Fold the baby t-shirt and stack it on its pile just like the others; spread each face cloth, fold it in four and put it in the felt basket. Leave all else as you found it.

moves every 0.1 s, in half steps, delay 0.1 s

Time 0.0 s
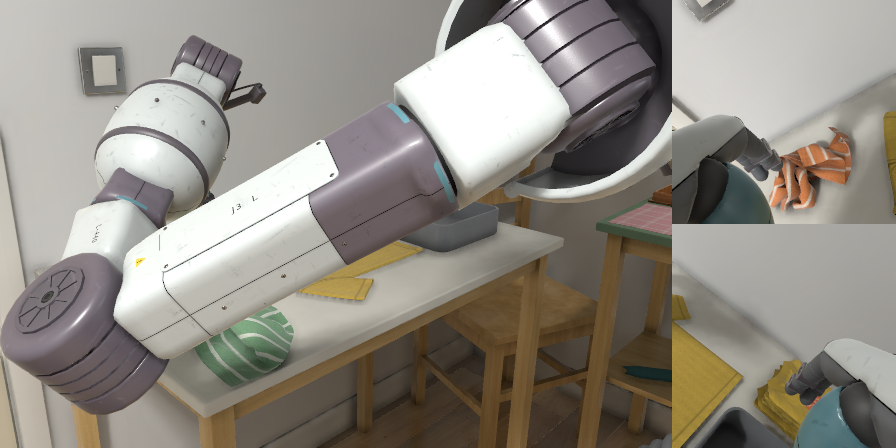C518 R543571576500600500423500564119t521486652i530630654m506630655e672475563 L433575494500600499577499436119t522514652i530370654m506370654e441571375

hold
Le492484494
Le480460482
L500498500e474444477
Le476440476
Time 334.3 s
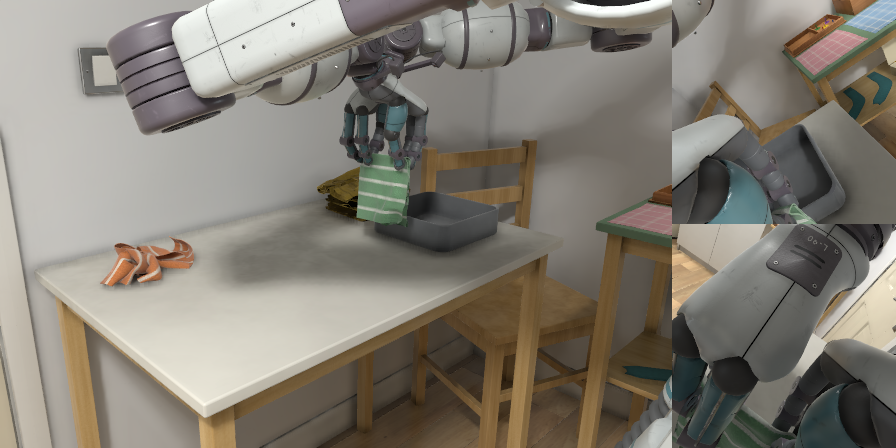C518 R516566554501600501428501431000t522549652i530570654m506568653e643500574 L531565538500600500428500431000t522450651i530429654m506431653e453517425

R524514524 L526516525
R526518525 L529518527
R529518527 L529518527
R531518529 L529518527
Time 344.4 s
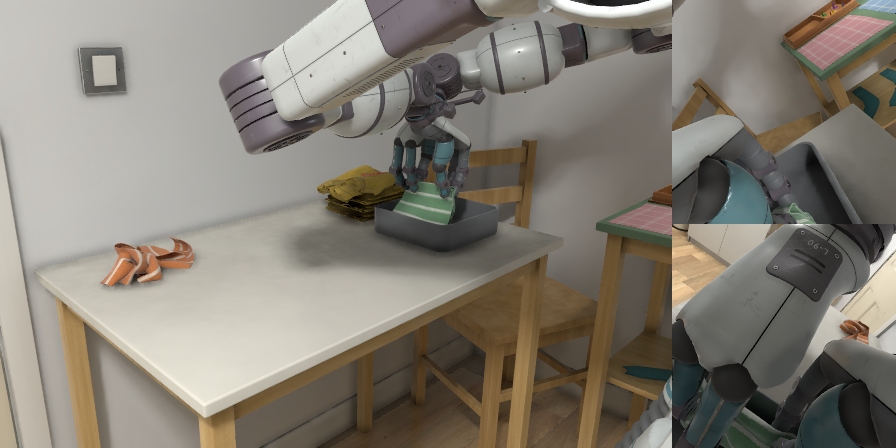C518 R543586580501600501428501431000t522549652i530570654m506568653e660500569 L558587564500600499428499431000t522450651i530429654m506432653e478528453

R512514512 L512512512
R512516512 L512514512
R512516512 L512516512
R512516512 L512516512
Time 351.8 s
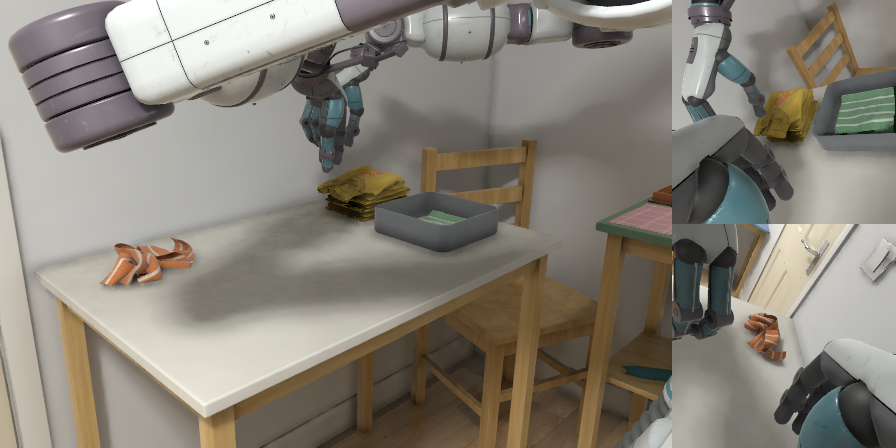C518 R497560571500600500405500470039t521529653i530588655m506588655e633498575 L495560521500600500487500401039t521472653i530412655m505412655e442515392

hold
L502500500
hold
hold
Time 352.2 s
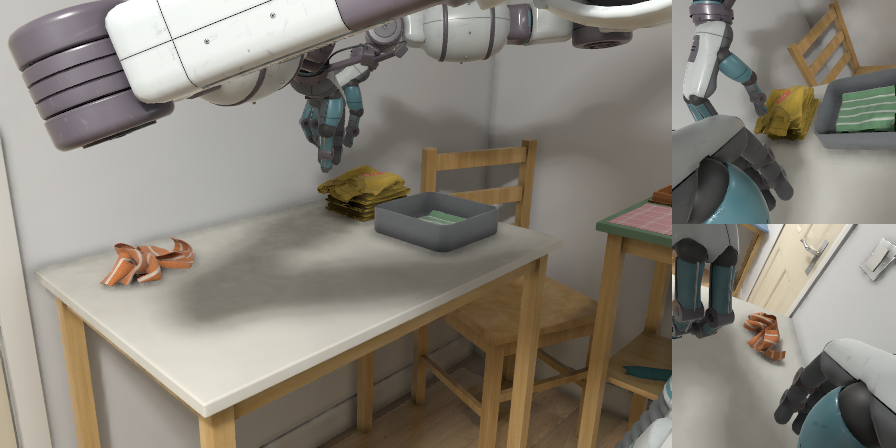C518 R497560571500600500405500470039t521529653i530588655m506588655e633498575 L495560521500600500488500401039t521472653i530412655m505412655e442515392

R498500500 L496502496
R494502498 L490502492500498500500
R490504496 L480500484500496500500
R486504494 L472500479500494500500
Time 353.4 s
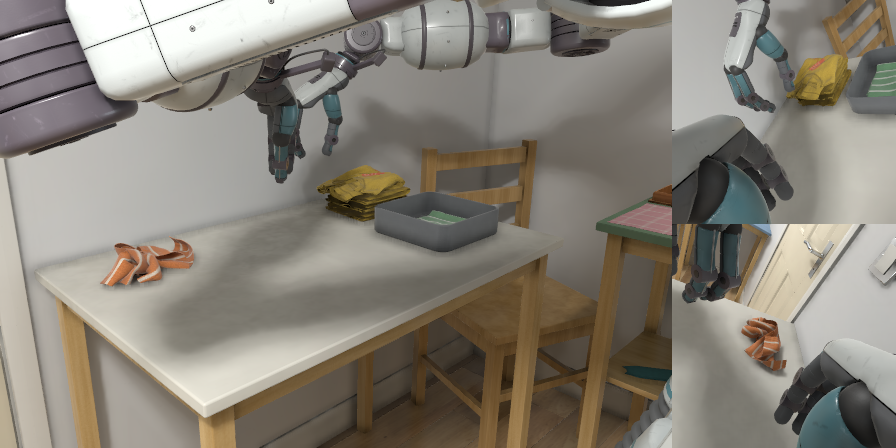C518 R484565567500600499405500468039t521529653i530588655m506588655e620503575 L471562504500600500506500400039t521472653i530412655m505412655e440512368

R458514483 L441504463500488500500
R456514485500498500500 L445504465500488500500e501484456
R456514483500496500500 L447504471500488500500
R456516483 L452506475500490500500
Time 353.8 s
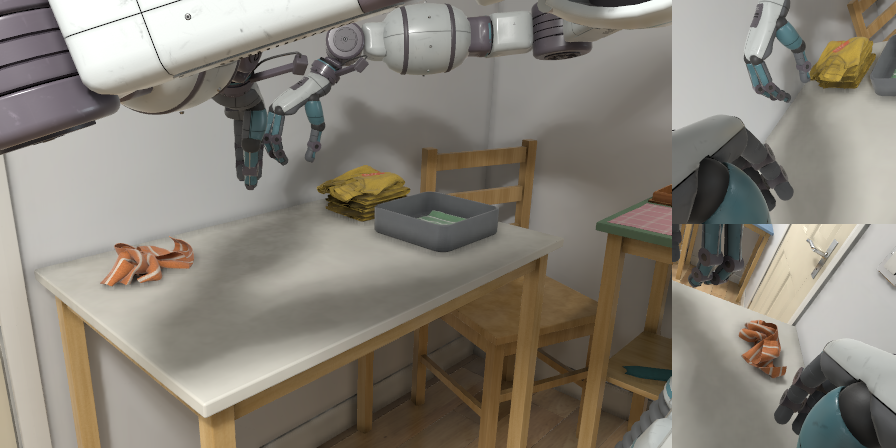C518 R475568563500600500406500466039t521529653i530588655m506588655e610504574 L459562497500600500515500401039t521472653i530412655m505412655e441509358

R456516483500498502500 L456508481500492500500
R456516485500498502500 L454508485500492502500
R456514485 L452510491500492502500
R456516485502498500500 L448512493500490500500
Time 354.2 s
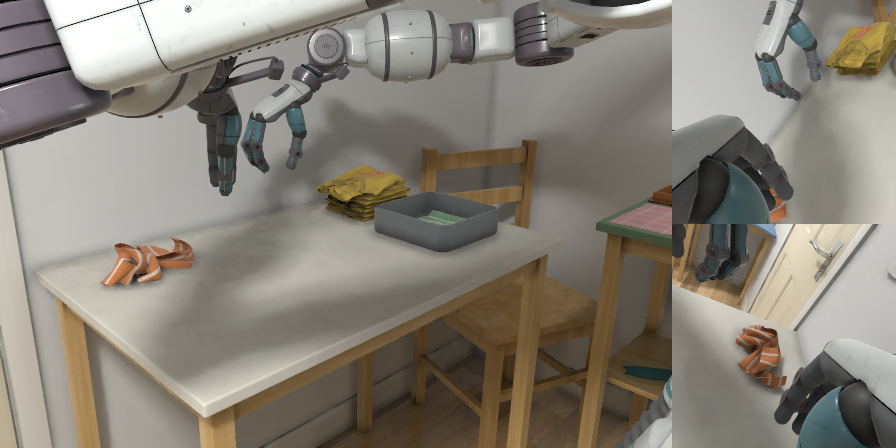C518 R465571560500600499407499464039t521529653i530588655m506588655e601507572 L450564493499600500521501402039t521472653i530412655m505412655e441509353

R458514485500496500500e456504489 L444512495500490500500
R460514485 L442514495500492500500
R462512487 L442516497500492500500
R464514485502498500500 L444518499500490500500
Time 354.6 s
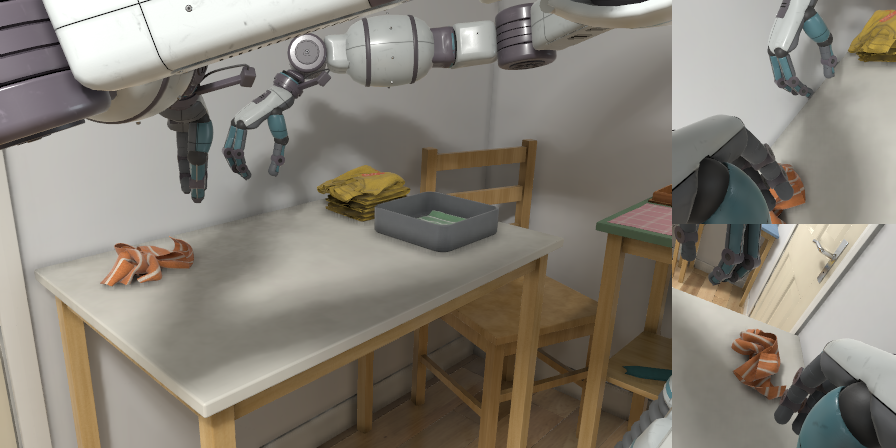C518 R456574556500600499407500463039t521529653i530588655m506588655e592509569 L437567492500600500527500404039t521472653i530412655m505412655e442509352

R466512487 L446516501500492502500
R468510491 L448514503500492502500e498496506
R472510489500498502500 L452514503500492500500
R476508490 L456512503500494500500
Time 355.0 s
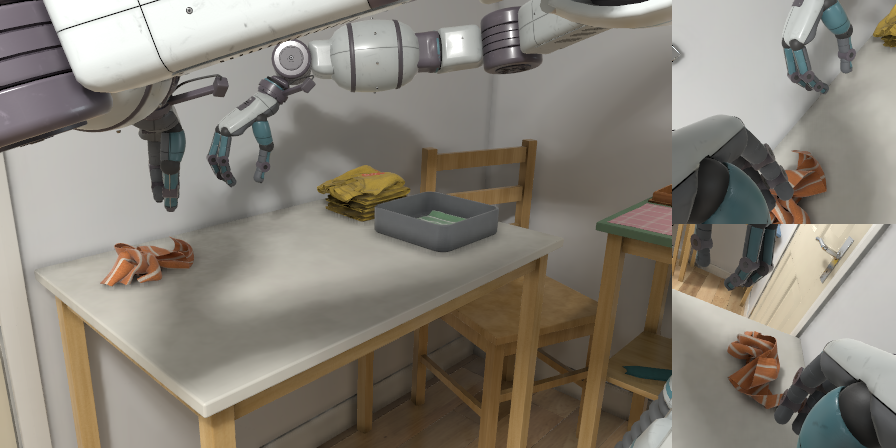C518 R449576554500600500408500461039t521529653i530588655m506588655e584510566 L426570493500600500533500406039t521472653i530412655m505412655e441509354

R482508492500498500500 L464512503500496502500
R484504496 L470510503500496502500
R488502496 L480506502
R494504496 L488504502500498500500
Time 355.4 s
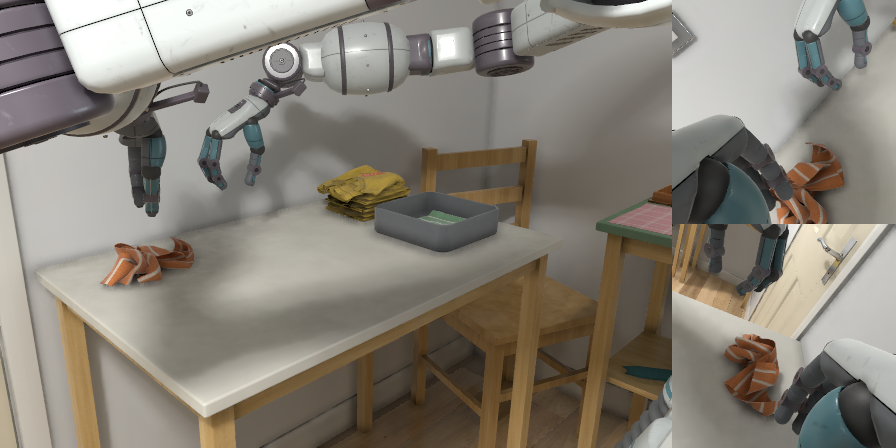C518 R446578553500600500408500460039t521529653i530588655m506588655e581511565 L420573493500600500536500407039t521472653i530412655m505412655e441509355

R498502498 L494502500
hold
hold
hold
L500502504502498500500t500501500i500499500m500499500
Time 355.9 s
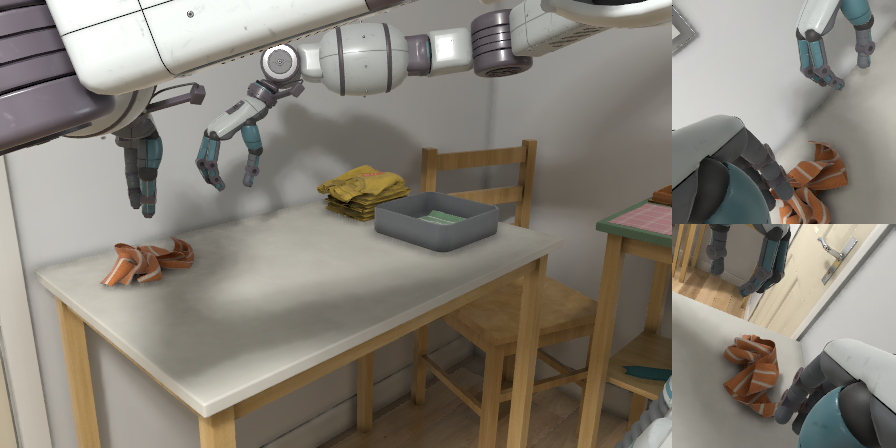C518 R445578552500600500408500461039t521529653i530588655m506588655e580511565 L419573493500600500536500407039t521472653i530412655m505412655e441510356

L500504508504496502500
L498508512506494502500t501502500i500498500m500498500
L498510516508492504500t501501500i500499500m501500500
L498514522510490504500t500502500i500498500m501498500
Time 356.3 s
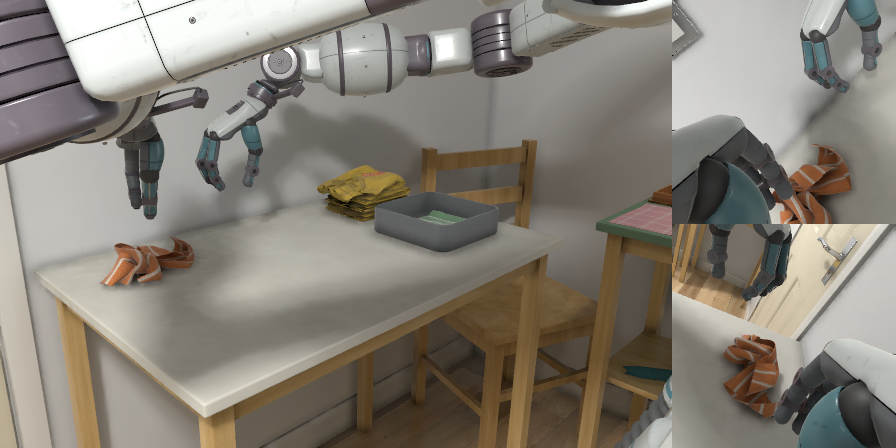C518 R445578552500600500408500461039t521529653i530588655m506588655e580511565 L419575496498600504540504409042t521473653i530411655m505411655e442512356

L499514528510488506500t500501500i500499500m500500499
L499518530512486506500t500502500i500498500m500498500
L501522532514486508500t500501500i500500499m500499500
L499522532514486508500t500503500i500498500m500497500
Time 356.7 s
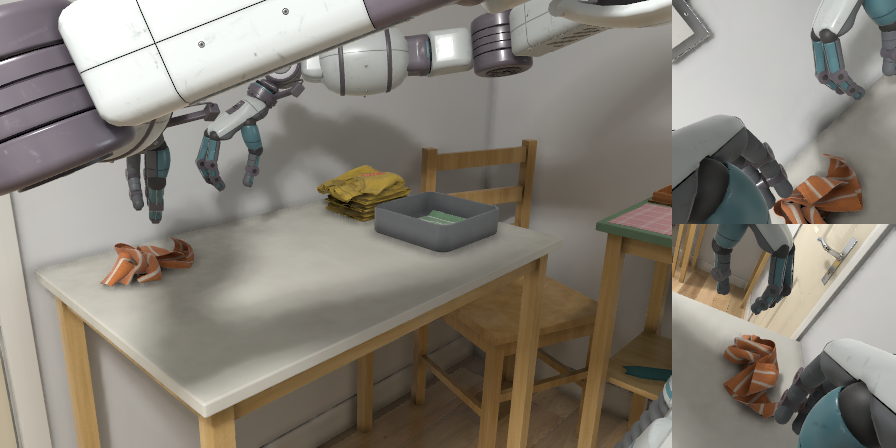C518 R445578552500600500408500461039t521529653i530588655m506588655e580511565 L418578502493599512549514414045t521475653i530409655m506409655e444518359

L499522534514484510500t500501500i500499500m500499500e510536520
L497522532512484510500t500503500i500497500m500497500e512538522
L499524530512486510500t500501500i500499500m500499500
L499522528510488508500t500503500i500497500m500497500
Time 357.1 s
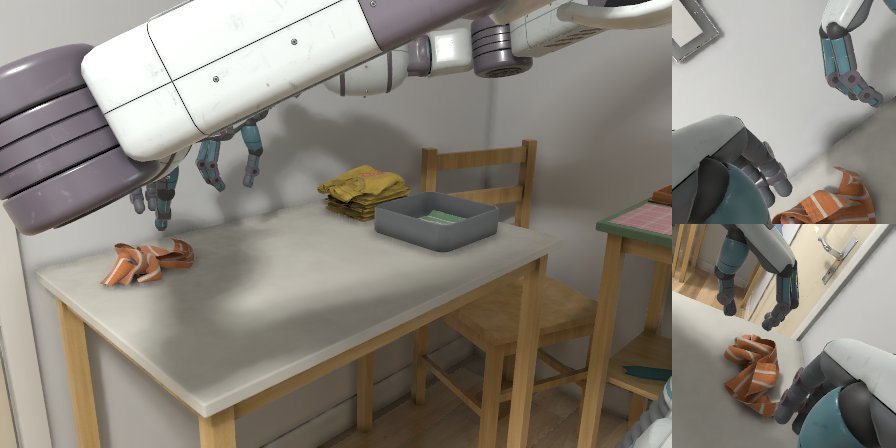C518 R445578552500600500408500461039t521529653i530588655m506588655e580512565 L417583510486597520557525421049t521477653i530407655m506407655e447526363

L496522524510488508500
L496520522508488508500m500499500
L496522520508490508500
L496520522508490508500
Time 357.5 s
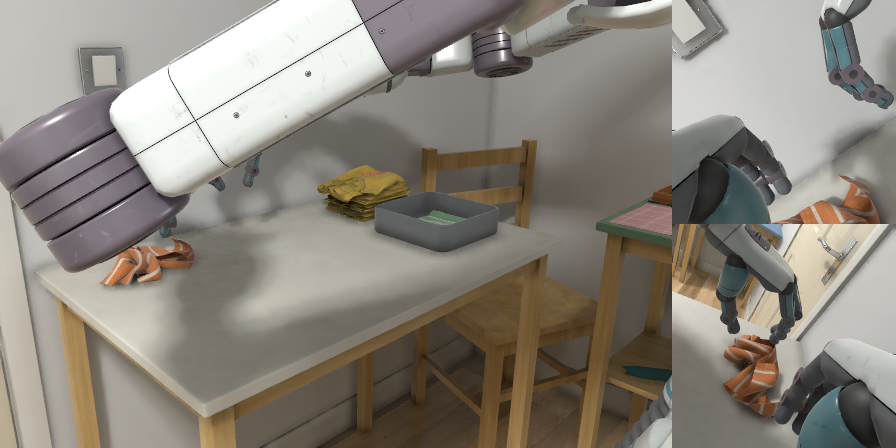C518 R445578552500600500408500461039t521529653i530588655m506588655e580511565 L416587515479595525561532428053t521479653i530405655m506405655e450534367

L496526522508490508500
L496524522508490508500
L496526520508490508500
L496524520506490508500e520532524
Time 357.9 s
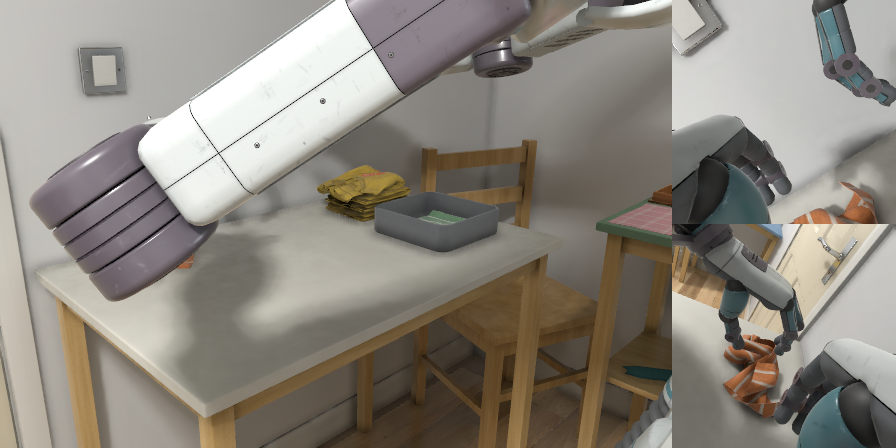C518 R445578552500600500408500461039t521529653i530588655m506588655e580511565 L415592520472592528565539435053t521479653i530405655m506405655e455543372

L496524520506490508500e520528524
L496522518506490508500e520528522
L498522516506492506500
L498520512504494506500
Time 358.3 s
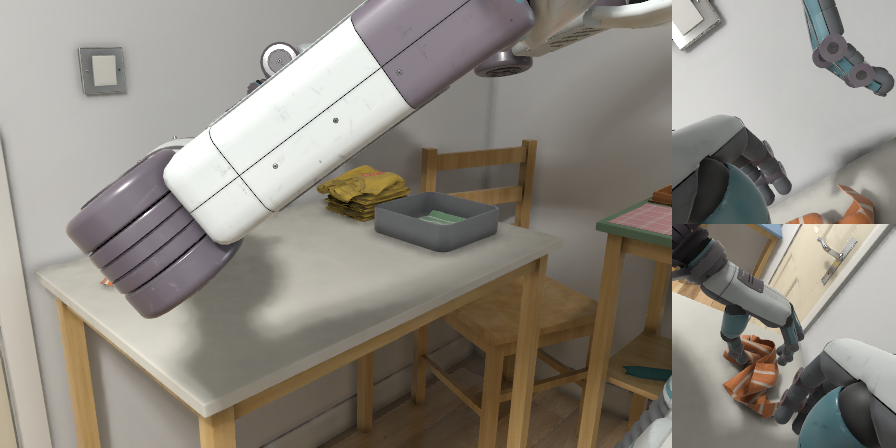C518 R446578552500600500408500461039t521529653i530588655m506588655e580512565 L414597524466589530567545441053t521479653i530405655m506405655e459548377

L498514510504494504500
L498510508502496504500
L498506504
hold
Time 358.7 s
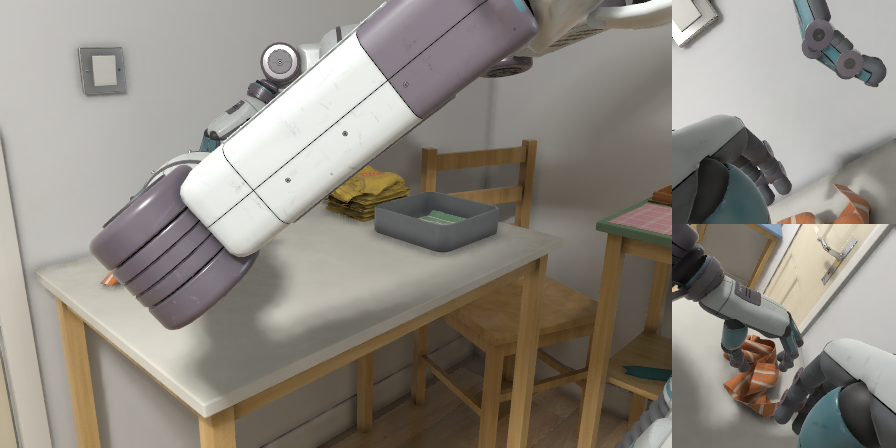C518 R445578552500600500408500461039t521529653i530588655m506588655e580512565 L413599525463588530567548444053t521479653i530405655m506405655e462551379

hold
hold
L500504502
L500506502
L500510502
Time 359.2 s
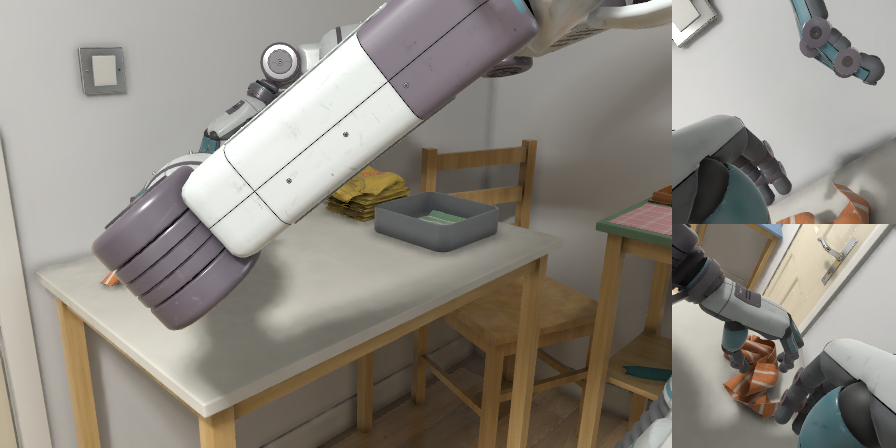C518 R445578552500600500408500461039t521529653i530588655m506588655e580512565 L413600526463588530567548444053t521479653i530405655m506405655e462552379

L500512502502498500500
L500514502
L500516502500500500500
L498512502
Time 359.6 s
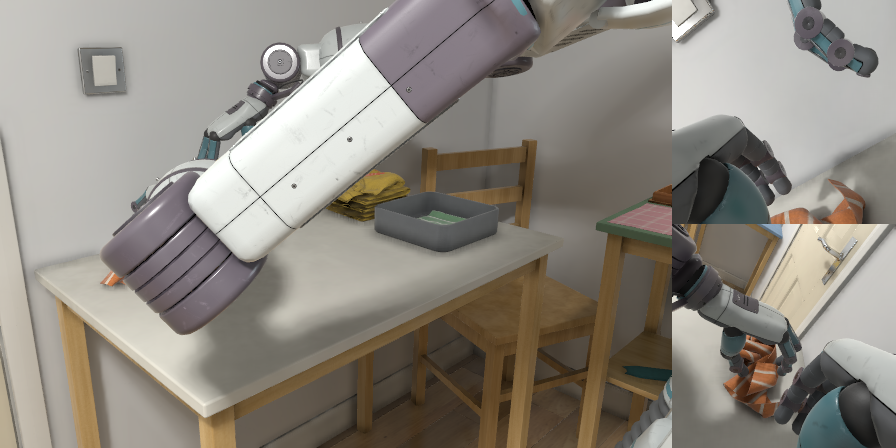C518 R445578552500600500408500461039t521529653i530588655m506588655e580512565 L413602526463588531568548444053t521479653i530405655m506405655e463553380

L498508502
L496504504
L496502504
L494500506
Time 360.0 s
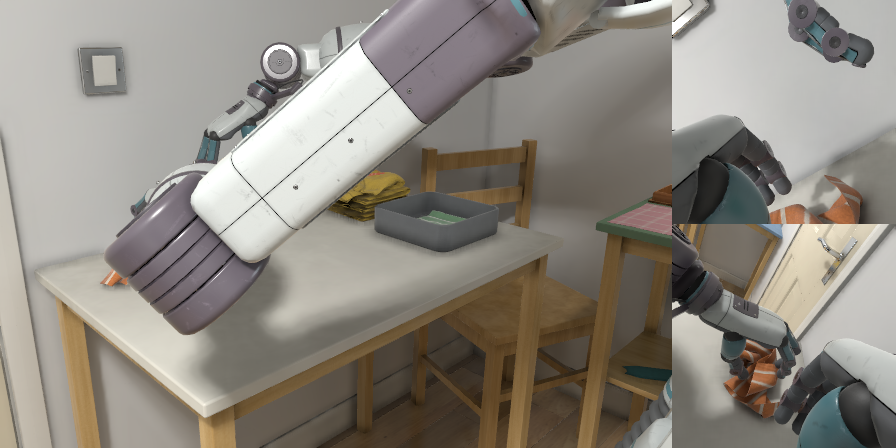C518 R445578552500600500408500461039t521529653i530588655m506588655e580512565 L412604527463588531567548444053t521479653i530405655m506405655e464554381

L490500506
L490500506
L490498506t500499500i500501500
L492496506
